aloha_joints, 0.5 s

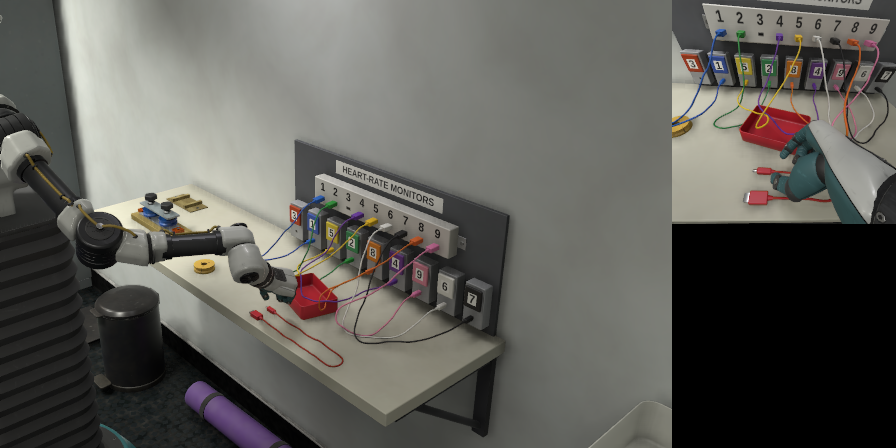R joints 8 58 67 92 -51 -5, 451 -562 931, 15 50 -85, 95 -30 -1, 13, tips 15 27 124, 15 66 125, 7 44 74, -10 40 66, -21 39 60. Torso joints 444. Base. Camera -497 -1840 1829, 61 68 -41, 74 -67 1
[0.139, 1.018, 1.164, 1.606, -0.887, -0.086, 0.13, 0.015, 0.027, 0.124, 0.015, 0.066, 0.125, 0.007, 0.044, 0.074, -0.010, 0.040, 0.066, -0.021, 0.039, 0.060, 0.444, 0.000, 0.000, 0.000]

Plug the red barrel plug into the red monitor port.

[0.138, 1.004, 1.155, 1.612, -0.862, -0.095, 0.13, 0.015, 0.027, 0.124, 0.015, 0.067, 0.125, 0.007, 0.044, 0.074, -0.010, 0.040, 0.066, -0.021, 0.039, 0.060, 0.444, 0.000, 0.000, 0.000]
